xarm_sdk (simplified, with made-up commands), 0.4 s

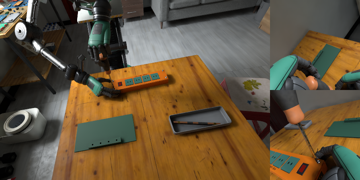R 475 31 705, -24 80 -55, 96 27 -1, 68, tips 15 7 124, 24 92 125, 6 90 125, -10 43 56, -22 42 51. L 500 25 901, 2 2 -100, -93 37 -1, 24, tips 14 -27 124, 23 -65 125, 6 -67 126, -10 -43 56, -21 -38 54. Base. Camera 969 127 1237, -64 1 -77, 13 99 -10
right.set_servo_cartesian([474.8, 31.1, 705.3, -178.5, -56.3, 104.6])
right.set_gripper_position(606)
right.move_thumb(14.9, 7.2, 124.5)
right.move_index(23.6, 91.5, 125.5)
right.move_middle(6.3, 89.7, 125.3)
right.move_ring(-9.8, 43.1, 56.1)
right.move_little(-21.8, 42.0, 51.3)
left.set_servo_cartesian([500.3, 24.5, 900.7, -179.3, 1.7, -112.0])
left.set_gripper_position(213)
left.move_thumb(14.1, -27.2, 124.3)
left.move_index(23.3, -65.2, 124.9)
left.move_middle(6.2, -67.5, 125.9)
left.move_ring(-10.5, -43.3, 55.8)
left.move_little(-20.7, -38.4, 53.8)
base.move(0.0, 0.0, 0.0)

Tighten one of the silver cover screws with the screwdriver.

right.set_servo_cartesian([474.6, 31.3, 705.4, -178.4, -56.4, 104.8])
right.set_gripper_position(475)
right.move_thumb(15.3, 36.3, 120.5)
right.move_index(22.8, 75.6, 125.3)
right.move_middle(6.4, 74.5, 123.2)
right.move_ring(-10.0, 42.5, 55.7)
right.move_little(-21.4, 41.9, 51.3)
left.set_servo_cartesian([506.3, 24.8, 901.9, -178.7, 2.7, -59.5])
left.set_gripper_position(83)
left.move_thumb(16.9, -54.4, 115.1)
left.move_index(21.6, -53.6, 120.9)
left.move_middle(5.7, -52.2, 119.9)
left.move_ring(-10.6, -43.4, 55.5)
left.move_little(-19.8, -38.4, 54.0)
